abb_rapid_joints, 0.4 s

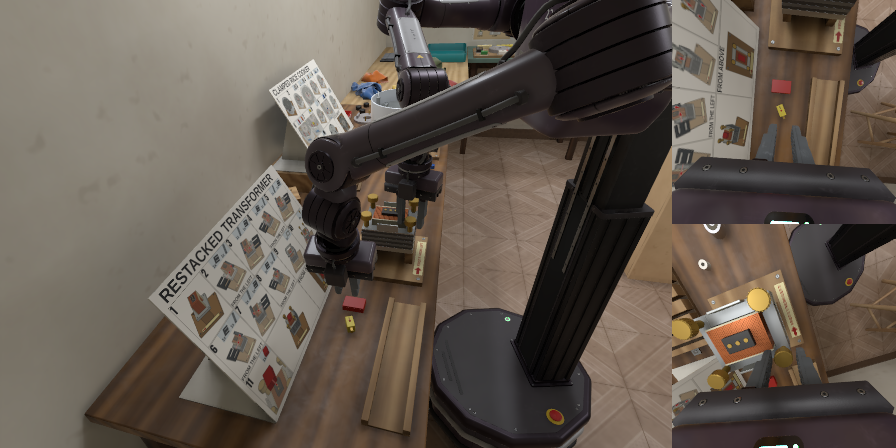R joints 96 -4 -110 93 -69 4 128, 372 86 151, 0 0 -100, -86 51 0, 34. L joints 104 46 -131 84 -53 27 -156, 520 278 142, -7 -25 -96, -96 27 0, 20. Torso joints 794. Base. Camera 514 775 629, 3 -82 -57, -100 0 -6
T_ROB_R: MoveAbsJ [95.7,-4.2,-110.4,93.2,-68.8,4.4,127.6], vmax, fine, tool0;
T_ROB_R: g_MoveTo 33.7;
T_ROB_L: MoveAbsJ [103.8,45.9,-131.2,83.5,-53.5,26.7,-155.9], vmax, fine, tool0;
T_ROB_L: g_MoveTo 19.7;
Set_torso [793.9];
Set_base [0.0,0.0,0.0];

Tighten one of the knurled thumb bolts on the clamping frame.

T_ROB_R: MoveAbsJ [103.3,-7.2,-117.1,95.1,-60.4,10.6,82.1], vmax, fine, tool0;
T_ROB_L: MoveAbsJ [104.0,46.0,-131.2,83.7,-53.7,26.7,-155.9], vmax, fine, tool0;
Set_torso [792.5];
Set_base [0.1,0.0,0.0];
